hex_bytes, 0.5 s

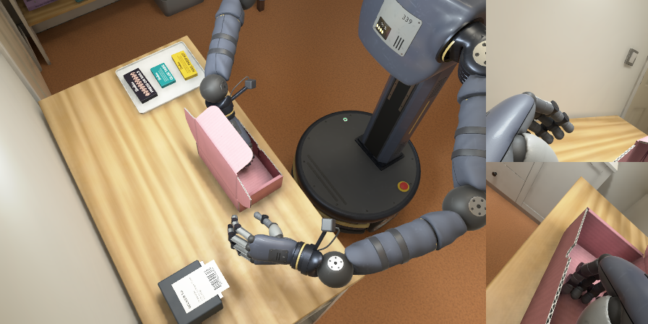R -16 1094 615, 0 100 -1, 52 -1 -85, 50, tips 16 13 124, 21 76 125, 4 78 125, -13 79 122, -28 82 109. L 1 925 350, -45 44 78, 89 31 34, 41, tips 15 -19 124, 21 -75 125, 4 -75 125, -12 -76 121, -27 -78 109. Base. Camera 1891, -1 88 47, 100 1 0

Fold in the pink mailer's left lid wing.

8008008008008008007F58008008008008008008008008008008008008008008005A37AE9D46E286D4A7918800800800800800800800800800800800800800800800800800800
